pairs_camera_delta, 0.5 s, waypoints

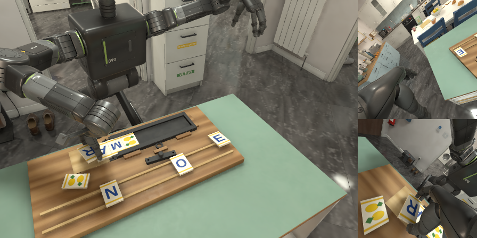R -277 96 798, -3 75 66, -66 -52 55, 71, tips 15 4 124, 24 89 125, 6 90 125, -10 41 57, -22 41 52. L 258 -354 968, -3 74 67, -62 -54 57, 96, tips 15 12 123, 21 -106 124, 4 -106 125, -13 -107 122, -28 -104 102. Base. Camera 1532, 2 -74 -67

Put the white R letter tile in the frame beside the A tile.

R: position x=-23 y=+10 z=+23 rotation rx=+1.5 ry=+10.6 rz=+7.8 grip=-14 thumb thumb_x=+0 thumb_y=+10 thumb_z=+0 index index_x=+0 index_y=-5 index_z=+0 middle middle_x=+0 middle_y=-4 middle_z=+0 ring ring_x=+0 ring_y=+0 ring_z=+0 little little_x=+0 little_y=+0 little_z=+0 | L: position x=+0 y=+1 z=+0 rotation rx=+0.1 ry=+0.0 rz=+0.0 | base forward=+0 left=+0 turn_left=+0.0
